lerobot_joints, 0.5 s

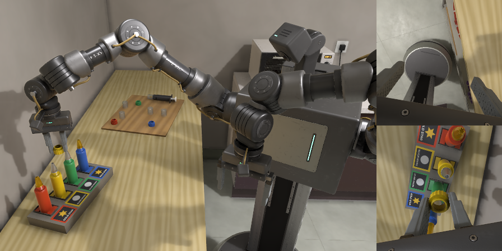R joints -32 144 -10 75 -47 55 -113, 483 -632 206, -1 0 -100, 68 -74 0, 31. L joints 138 -5 -105 105 -57 41 -154, 384 -45 214, 0 0 -100, 0 -100 0, 110. Torso joints 621. Base. Camera 966 117 742, -76 -43 -49, -50 87 1
{"right_j1.pos": -31.8, "right_j2.pos": 143.6, "right_j3.pos": -9.5, "right_j4.pos": 74.5, "right_j5.pos": -46.6, "right_j6.pos": 55.2, "right_j7.pos": -112.9, "right_grip.pos": 28, "left_j1.pos": 137.9, "left_j2.pos": -4.9, "left_j3.pos": -104.9, "left_j4.pos": 105.1, "left_j5.pos": -56.5, "left_j6.pos": 40.6, "left_j7.pos": -153.9, "left_grip.pos": 100, "t1.pos": 620.6, "forward.pos": 0.0, "left.pos": 0.0, "turn_left.pos": 0.0}

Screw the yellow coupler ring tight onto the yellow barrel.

{"right_j1.pos": -37.5, "right_j2.pos": 145.7, "right_j3.pos": -8.8, "right_j4.pos": 69.0, "right_j5.pos": -41.6, "right_j6.pos": 58.2, "right_j7.pos": -117.6, "right_grip.pos": 0, "left_j1.pos": 137.8, "left_j2.pos": -4.9, "left_j3.pos": -104.9, "left_j4.pos": 105.1, "left_j5.pos": -56.5, "left_j6.pos": 40.7, "left_j7.pos": -153.9, "left_grip.pos": 100, "t1.pos": 620.6, "forward.pos": 0.0, "left.pos": 0.0, "turn_left.pos": 0.0}
